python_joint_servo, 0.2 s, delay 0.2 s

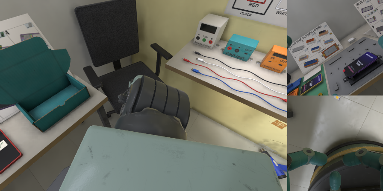R joints 21 50 -115 86 13 -39 -29, 92 -353 350, 0 0 -100, -79 61 0, 28, tips 0 -22 133, 18 11 132, -19 11 132. L joints 21 83 -19 125 -74 11 -117, 502 276 1047, 75 -66 -6, -66 -75 -1, 142, tips 0 82 147, 71 -41 147, -71 -41 147. Torso joints 255. Base. Head -80 50. Camera 35 -76 1287, 11 -63 -77, -99 -17 0
right.servo_j([0.368, 0.865, -2.007, 1.503, 0.226, -0.680, -0.502])
right.gripper.move(0.028)
right.move_thumb(0.000, -0.022, 0.133)
right.move_index(0.018, 0.011, 0.132)
right.move_middle(-0.019, 0.011, 0.132)
left.servo_j([0.369, 1.443, -0.339, 2.187, -1.290, 0.195, -2.037])
left.gripper.move(0.142)
left.move_thumb(0.000, 0.082, 0.147)
left.move_index(0.071, -0.041, 0.147)
left.move_middle(-0.071, -0.041, 0.147)
torso.move(0.255)
base.move(0.000, 0.000, 0.000)
head.move(-1.398, 0.872)

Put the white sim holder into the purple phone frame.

right.servo_j([0.369, 0.864, -2.008, 1.504, 0.228, -0.681, -0.503])
right.gripper.move(0.027)
right.move_thumb(0.000, -0.022, 0.132)
right.move_index(0.019, 0.011, 0.132)
left.servo_j([0.368, 1.440, -0.337, 2.184, -1.288, 0.199, -2.041])
base.move(-0.037, -0.088, 0.076)
